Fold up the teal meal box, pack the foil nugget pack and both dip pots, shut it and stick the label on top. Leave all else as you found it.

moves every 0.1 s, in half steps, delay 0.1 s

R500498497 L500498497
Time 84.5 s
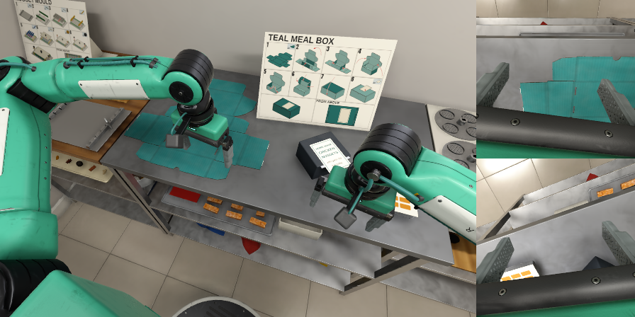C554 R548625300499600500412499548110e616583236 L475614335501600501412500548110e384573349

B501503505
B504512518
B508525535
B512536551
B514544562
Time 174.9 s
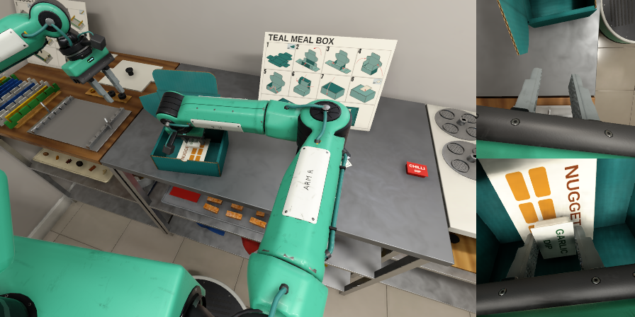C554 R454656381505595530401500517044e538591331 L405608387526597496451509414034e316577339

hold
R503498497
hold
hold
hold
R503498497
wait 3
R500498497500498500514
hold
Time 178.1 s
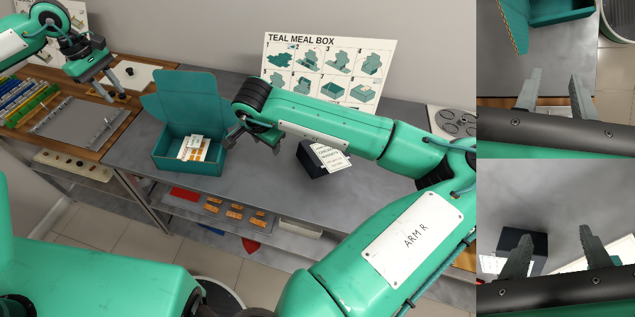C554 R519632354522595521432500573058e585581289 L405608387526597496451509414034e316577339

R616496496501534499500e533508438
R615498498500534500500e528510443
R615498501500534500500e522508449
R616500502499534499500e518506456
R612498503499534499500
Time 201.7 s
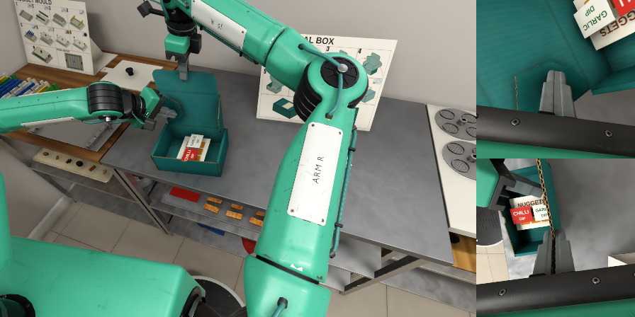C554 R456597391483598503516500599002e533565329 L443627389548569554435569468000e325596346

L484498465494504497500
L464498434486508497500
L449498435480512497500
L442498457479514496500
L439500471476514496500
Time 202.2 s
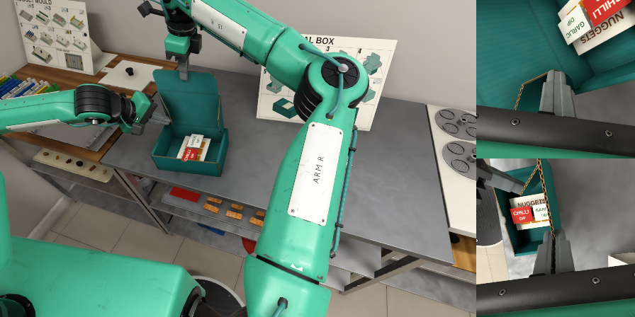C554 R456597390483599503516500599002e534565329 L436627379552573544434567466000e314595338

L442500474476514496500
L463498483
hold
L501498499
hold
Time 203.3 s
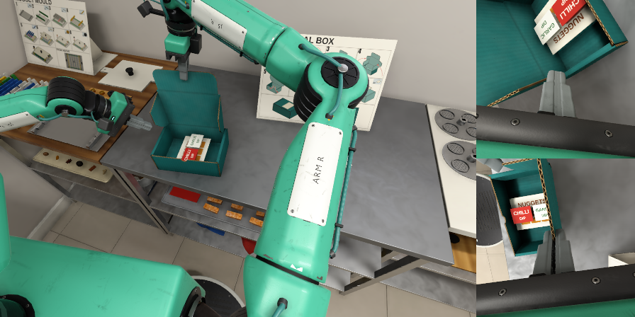C554 R456597391483599503516500599002e534565329 L426627375557577530433564463000e307595332

hold
L468496519469496497540
L434492539439490493540
L424488549426488489540e494496494
L435490543424488489540
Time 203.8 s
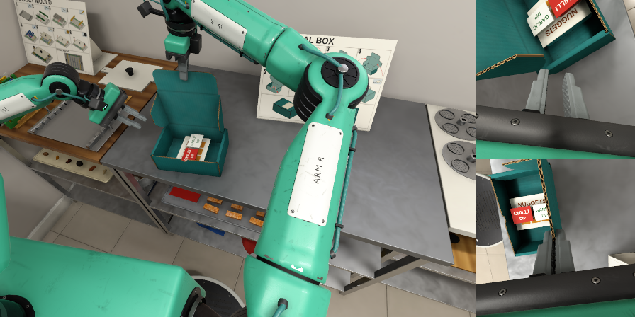C554 R456597390483599503516500599002e534565329 L418627380558581511437553443029e305595330

L458490534425486491540
L479496524425484493540
L502498524426480501531
L516500530427478506500
L527502538429476509500
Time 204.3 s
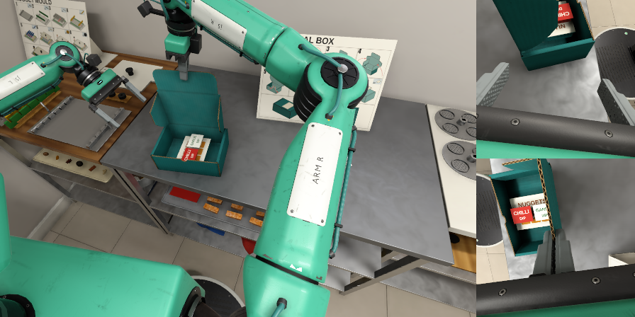C554 R456597391483599503516500599002e534565329 L410625389564569467450505413110e311597336

L531506548431474510500
L534506551429474512500e591508556
L534506551431476510500
L531504545431474510500
L530508535429476512500
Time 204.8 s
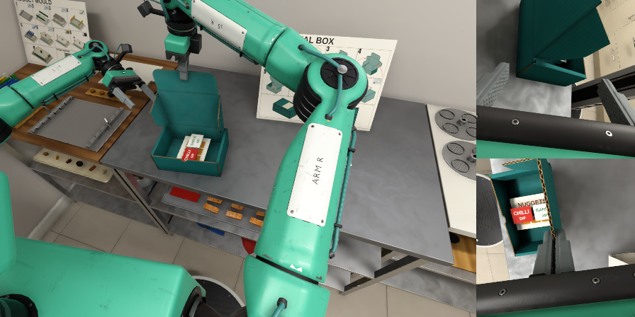C554 R456597391483599503516500599002e533565329 L419627403571542443475440424110e336602351

L535510518428480513500
L547514504427484515500
L561516490428486516500
L575518478428486516500
L585520468428486516500
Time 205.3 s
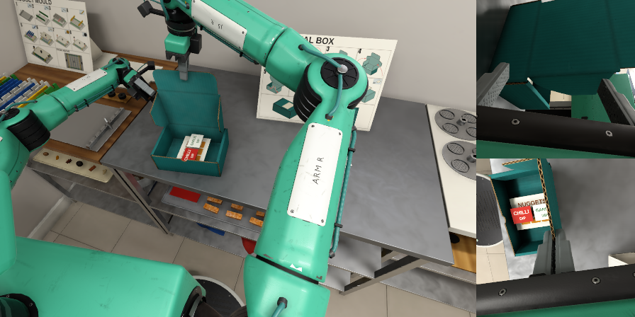C554 R456597391483599503516500599002e533565329 L432631404576510436494403477110e351612355

R500506497501500499500 L587520463432488515500e524542496
R500508494508502486500 L583514467453492510500e528528500
R500508492515502473500 L576504477
R500508489521504464500 L571500483494498500500
R497508489525504463500 L565498485497500500500
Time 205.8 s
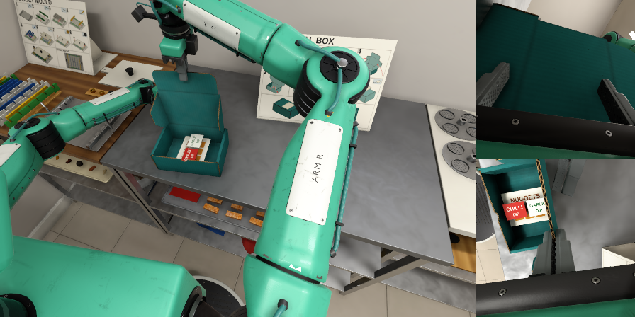C554 R456598389497599512517488598002e532560328 L453634397580494440501401511110e357618355

R496510484541506464500 L542498488
R496512482556506468500
R496518482565504477500
R497520486564502484500
R498522487559500488500
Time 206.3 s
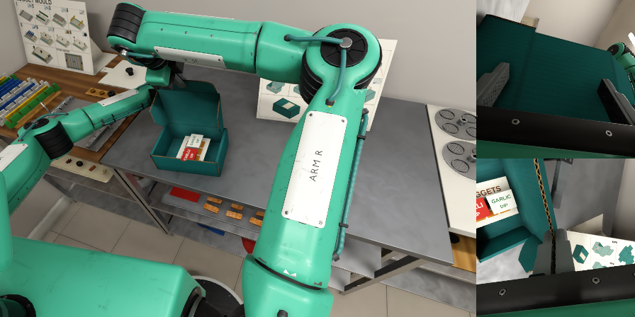C554 R455600385519581556514441580002e532551324 L458634396580494440502401512110e361619355

R497520489559500488500
R499522490556500488500
R499524493556500488500
R499524493555500490500
R497524492554500488500e451512522
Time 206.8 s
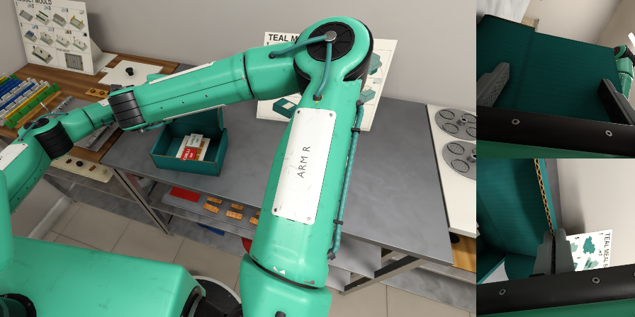C554 R455605384525544587508410543002e529550324 L458634396580494440501401512110e361619355

R497524494552500490500e432496517
R497524497551500491500e412482512
R499522499547500493500e397482508
R499520499544500493500e393492506
R499512499527498496500e429500503
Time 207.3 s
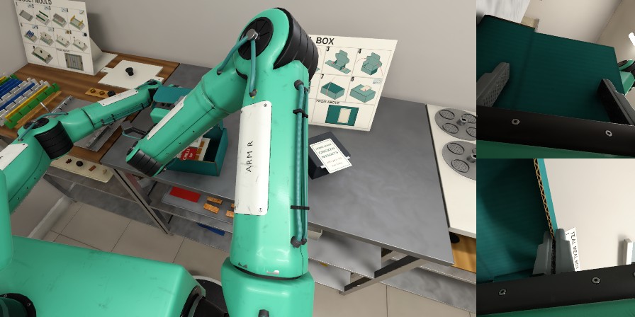C554 R455612383527494596499400494002e504547328 L458634396580494440501401512110e361619355

R500504497510498499500
hold
R503500497
hold
hold
R503512503496500501516e487498499 L499496513513500498500
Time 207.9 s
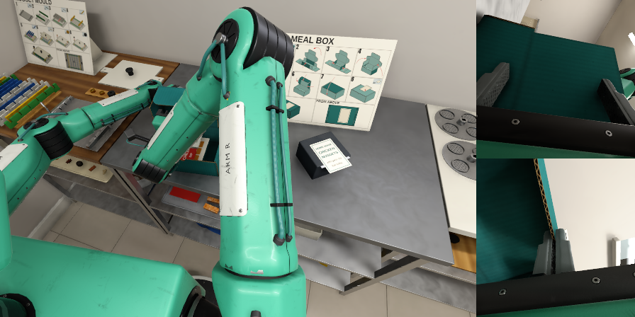C554 R455612383526490596498401490002e501547328 L458634396580494440501401512110e361619355

R501524504493500501500e477494497 L496494524525500497500
R498530487487500502500e482498499 L496494513535502496500
R496528470486500503500 L497498492535506496500
R497516475 L500496486523506497500
R500506489 L501498493
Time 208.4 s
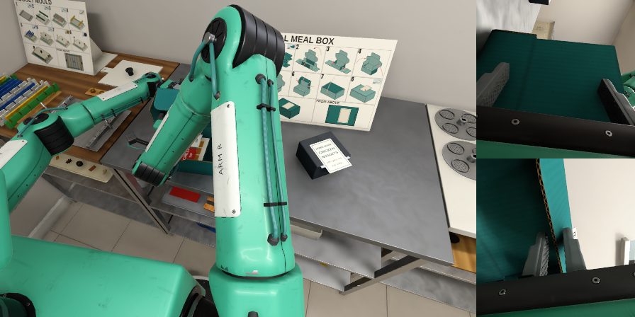C554 R454618380526497597500400497019e497546328 L457634398578506438498401488110e362615356

L501500499
hold
hold
hold
R497520477480496503515 L500498489517504500500
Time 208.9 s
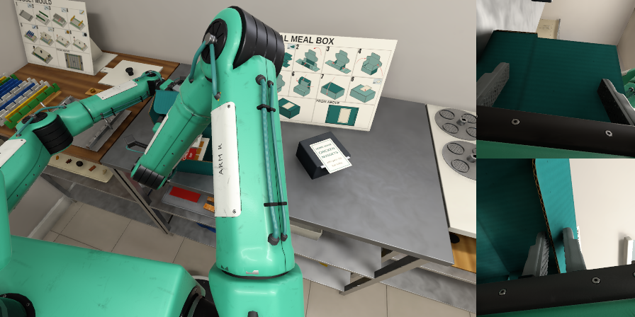C554 R454618380526498597500400498019e497547328 L457634398578507437498401487110e362615356

R494540458460494506500 L500500480535510498500
R494546449452490509500 L500500475544512498500
R495546451452486512500 L498502473547512498500
R494546455452484514500 L498504476547512498500
R495548459452484514500 L498508476545512500500e477466500
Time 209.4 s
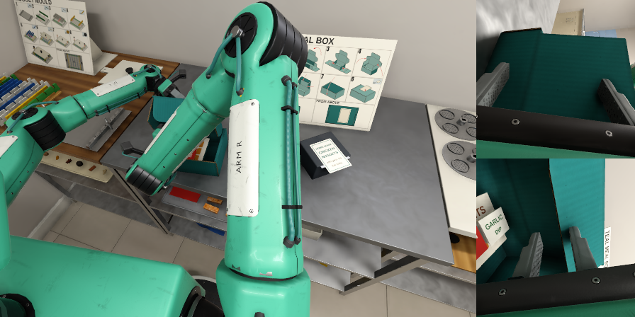C554 R453627371519528594505404528034e507546327 L457634394573524436494409459110e358610357

R497546463455486514500e568506491 L500510477544510501500e479468502
R497540469461488514500 L498508479542510503500
R497536475466490512500 L498508482540510505500
R500536480470492510500 L498510484537510505500
R501534484475494509500 L500510486533508504500
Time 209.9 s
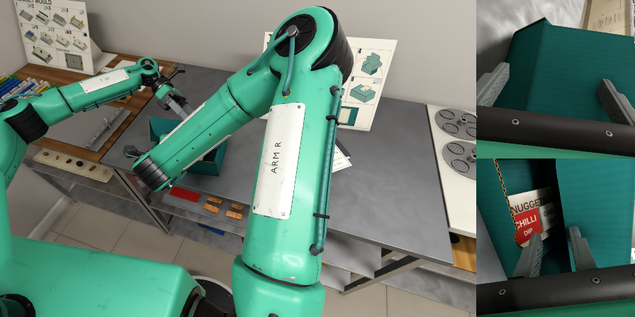C554 R451639361501564577510423563033e524548325 L457637389566551445490433426110e351601356

R501530487479496507500 L500510486530506504500
R500528486483500506500 L500512489527506504500
R500530486486500503500e501512504 L500514489524504504500
R501528493e497512506 L500510494516502504500
hold
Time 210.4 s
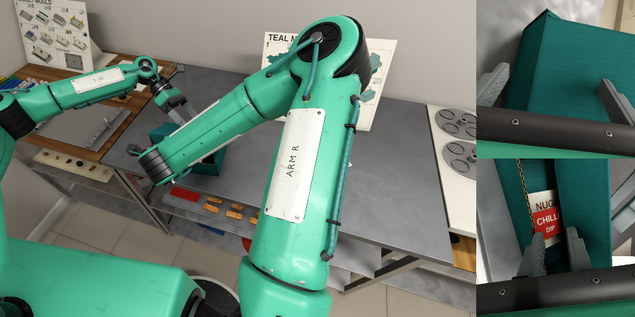C554 R450642357496573568512433573027e528549325 L456638387563564455488450414110e348598356

hold
hold
hold
L501506499
hold
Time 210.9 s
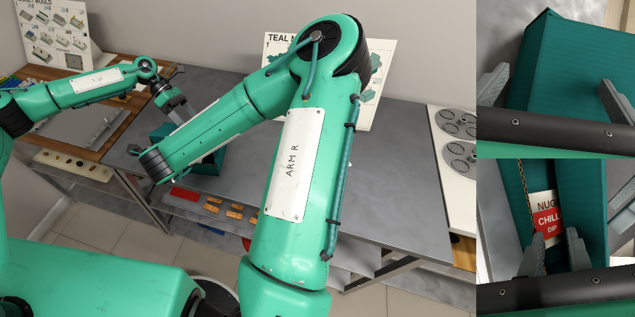C554 R450643358496574567512433574028e528549325 L456639386562565456488452413110e348597356

hold
hold
hold
hold
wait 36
R501510493497500500494 L500504497
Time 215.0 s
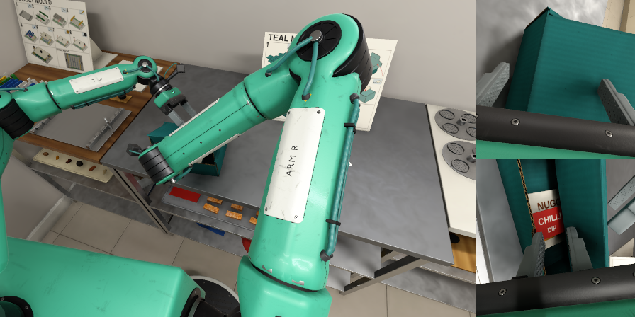C554 R450643358496574567512433574028e528549324 L456639386562565456488452413110e348597356

R500498489 L499502496
R497492486 L499500493
R497494480 L497504492
R497498480 L497506492
R498502484 L499508493
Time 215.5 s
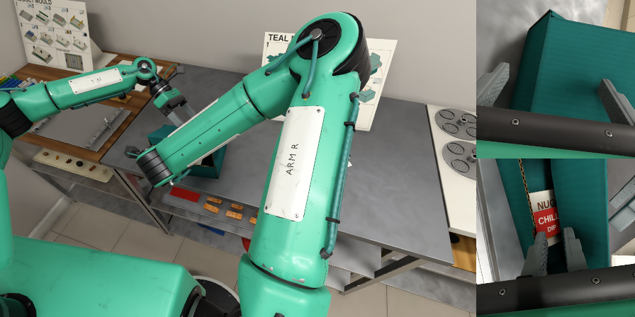C554 R450642354496574567512434574021e528548324 L456639385562565456488452413110e346597355

R498504487 L500512494
R499506490 L500512494
hold
hold
hold
hold
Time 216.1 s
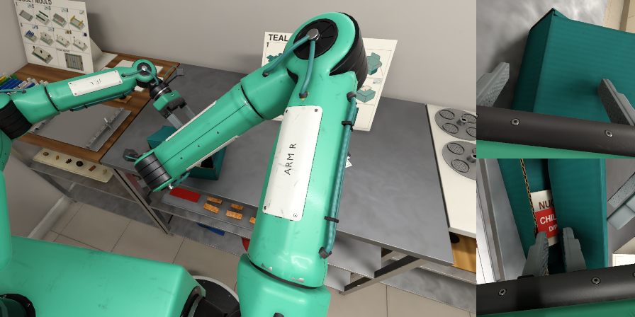C554 R450642353496574567511434574019e527549325 L456640385562565456488452413110e346598355

R500494497
R501486499
R503486500
R501488499
R501494496e497492497 L500506494
R500496492 L500508492
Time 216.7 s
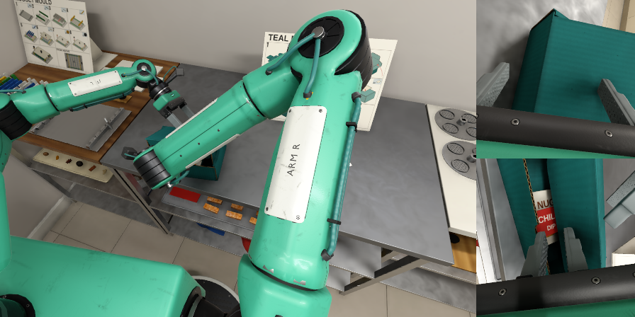C554 R450640352496575566512435575021e528547324 L456640385562565456489452413110e345598355

R499498490 L500508492
R497498489 L500510492
R499500490 L500510492
R499500490 L500510492
R500500494 L500508494
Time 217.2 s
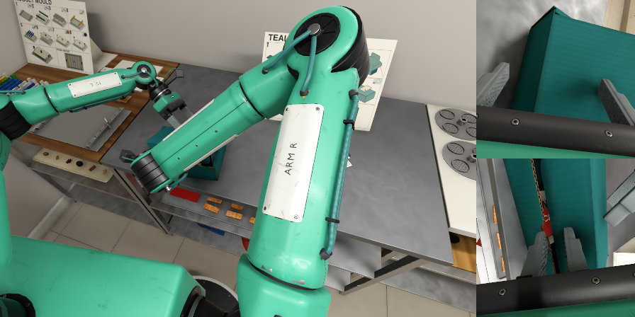C554 R449641350496575566512435575021e526547324 L455641384562565456489452413110e345598355

hold
hold
hold
R498488479500500500525 L503506494516510501500
R500480460 L506508494530516504500
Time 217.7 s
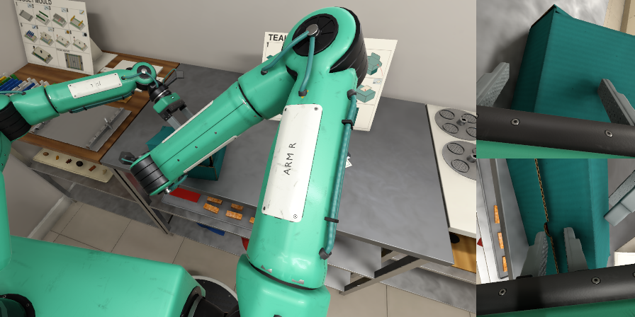C554 R449641349496575566512435575024e526546324 L455642384562565456488452413110e345598355

R537480463496500504500e554486474 L506510494533514507500
R582490474489498509500e616496448 L504508496527508504500
R609494481485496513500e654504424 L504504496523504503500
R610494482485496513500e658512408 L503502497520502503500
R606494484485496513500e646516394 L503502497513500501500
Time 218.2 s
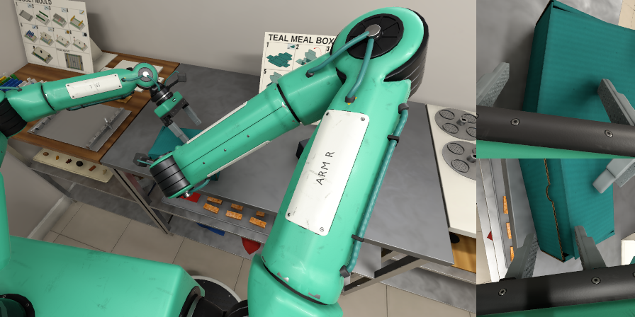C554 R465638342490580559514442580046e553545309 L456644383556577468482474405110e344593355

R606494484486494511500e639528379
R605494485494490506500e638560375
R606496487503486503500e638604363
R609496489508484500500e623620349
R610494488510482499500e596618337 L500498497
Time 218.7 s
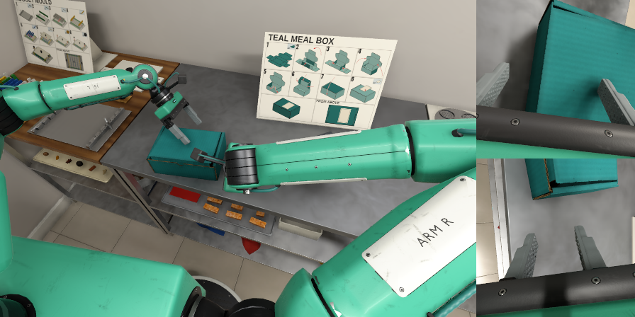C554 R489636339480582554512448584046e583558282 L456644383555578471482477404110e344593355

R606494487511482500500e567604333
R603494487511482500500e543598337
R603492489511482500500e520592351
R606494489510482499500
R606494492510482499500
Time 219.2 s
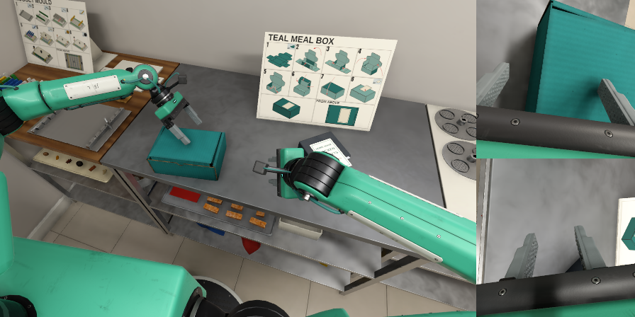C554 R520634336469575558498438579046e599590231 L457644383556578471482477404110e344593355

R603492492511482500500
R602492494511482500500
R603492495511482500500e484540442
R603492495510482499500
R603490495511482500500
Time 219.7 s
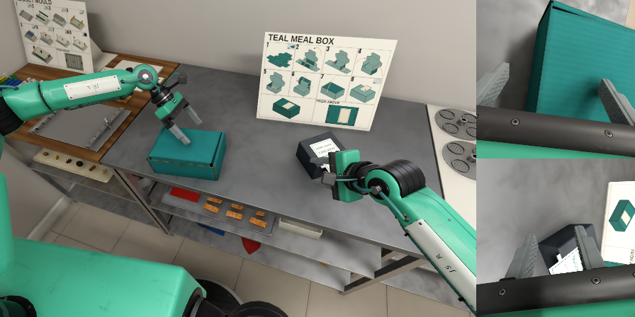C554 R548633335459569560486431571046e595601211 L456644383556578471482477404110e344593355

R602492496510482501500
R595492498508482500500
R558494498507488499500
R521496498
hold
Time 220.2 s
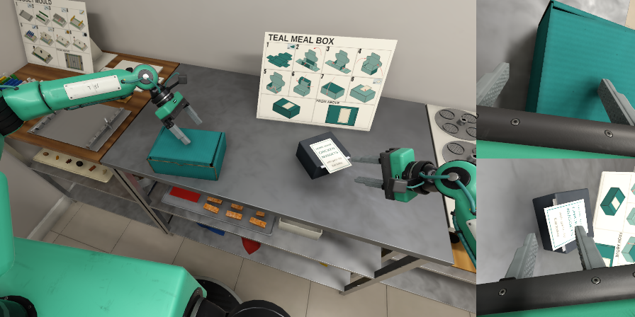C554 R570631335451564559478425563046e594603209 L457644383555578471482477404110e344593355

hold
hold
hold
R496496499 L496500499
R493496499
hold
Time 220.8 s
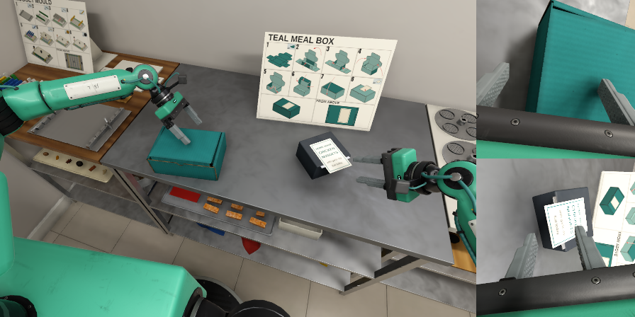C554 R570631335451564559478425563046e594603209 L456644383556578471482477404110e344593355

hold
hold
R493526518 L496502499510500501500
R490550538500498500500 L496502499520502503500
R486552545 L497504500524502501500
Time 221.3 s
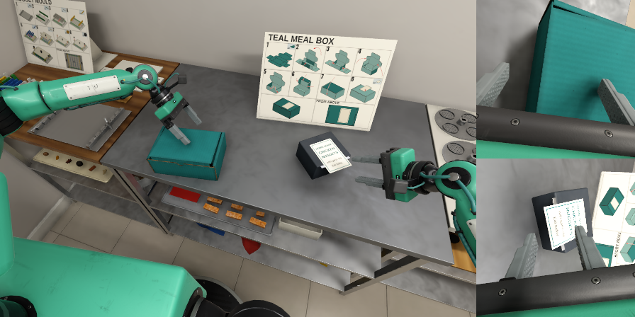C554 R569633336451564559478425563046e595602210 L456644383555579473482479404110e343593354

R486538540 L499504499520500500500
R485524530 L499502499513500498500
R487516524 L497500497504500499500e500494500
R492510517 L499500496492500500500
R494506511 L499492499482500502500
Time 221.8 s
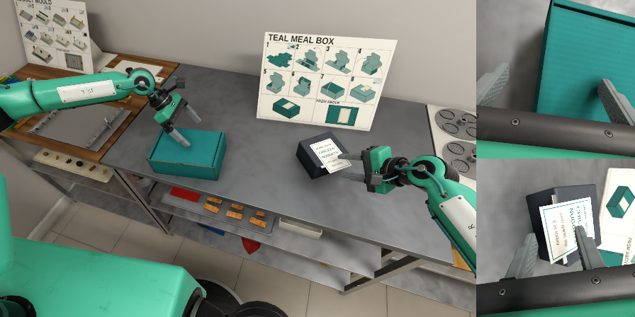C554 R566643346451564558477426563046e598595222 L456644383555582483482491402110e342590354

R496502504 L497464500487500504500
L490438504501502507500
R497496497 L466440506514502514500
L438460509519502521500
L415476512520502522500
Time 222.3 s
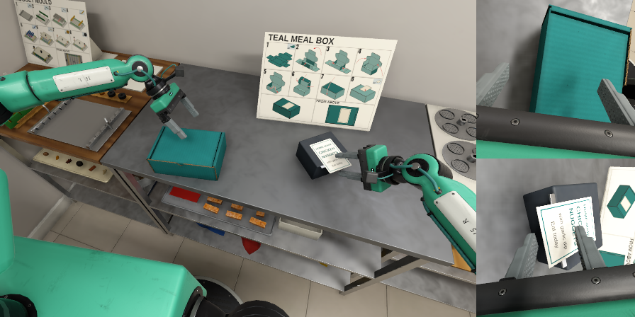C554 R566644348451564559477425563046e598594223 L452635384548586481482489402110e340582353

L403484513517502520500e450464473
L397490511516502515500e442472468
L404494509513502513500
L439498505507502510500
L476500502
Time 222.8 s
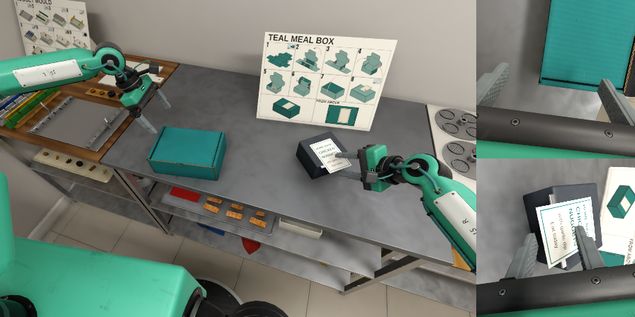C554 R566644348451564559477426563046e598595223 L430632387536593493482499402110e328576346

L499500499
hold
hold
hold
R497496497 L497498497
R497496497 L497498497
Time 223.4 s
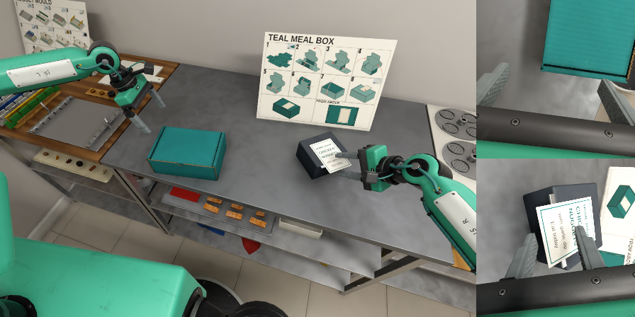C554 R566644348451564559477426563046e598595223 L427632388533594493481500402110e327575346

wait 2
R497496497500500500460
R497496497500500500460
R499498499500500500462
hold
R494502506
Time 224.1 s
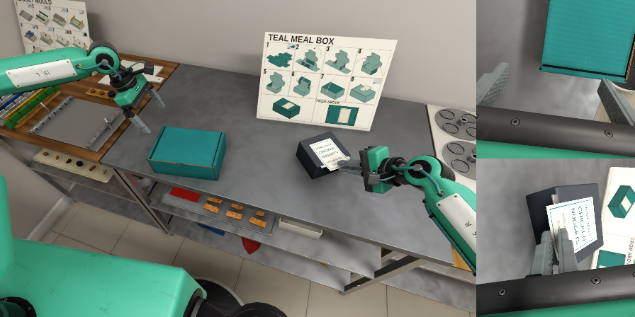C554 R566643347451564559477425562003e598595222 L427631387533594493481500402110e327575346

hold
hold
hold
R500502494496500499500 L500498500500500500460
R501486484 L499498501500500500460
